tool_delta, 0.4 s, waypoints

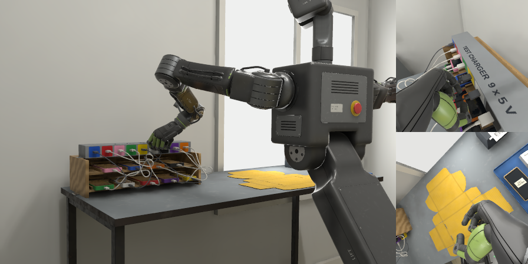R 527 38 1807, -77 42 -48, 1 77 64, 8, tips 17 30 107, 18 64 108, 6 44 74, -10 40 66, -21 39 59. L -160 146 1539, -26 89 37, 83 1 56, 11, tips 18 -29 106, 18 -65 108, 7 -44 74, -10 -40 66, -21 -39 60. Base. Camera 303, 0 5 100, 100 -1 0

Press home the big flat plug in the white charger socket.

R501500500499500501501t500500500i500500500m500500500r500500500l500500500 L501500514501500499499t500501501i500500500m500500500r500500500l501500499 B500500500
